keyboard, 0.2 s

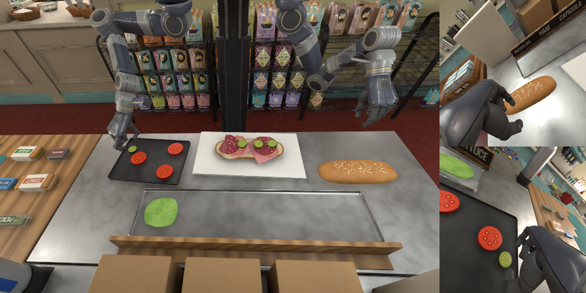R -391 580 555, 0 100 1, -45 1 -89, 29, tips 16 17 107, 16 77 107, 6 44 74, -10 40 66, -22 39 60. L 445 461 517, 0 100 0, -4 0 100, 18, tips 15 -24 124, 15 -69 125, 6 -43 74, -10 -40 66, -21 -39 60. Base. Camera 617, -4 74 67, 100 5 0

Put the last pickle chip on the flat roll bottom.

R> a2 f12 s1 L> x1
